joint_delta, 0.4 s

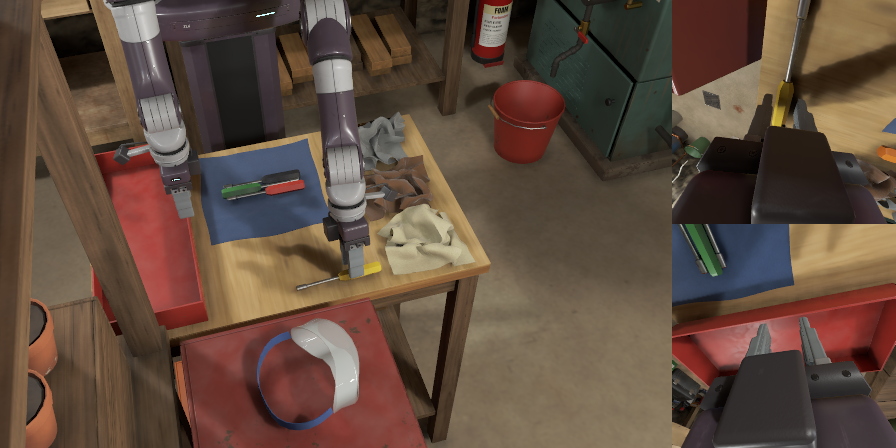R joints -3 42 33 79 0 27 -88, 480 -168 911, -1 0 -100, 100 1 -1, 43. L joints -7 91 2 35 -3 40 -77, 655 124 832, 20 1 -98, -98 -6 -20, 33. Torso joints 814. Base. Camera 1479 -89 1874, -66 15 -74, 25 97 -3

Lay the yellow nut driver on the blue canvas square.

L501551475454501518498500 B500500500
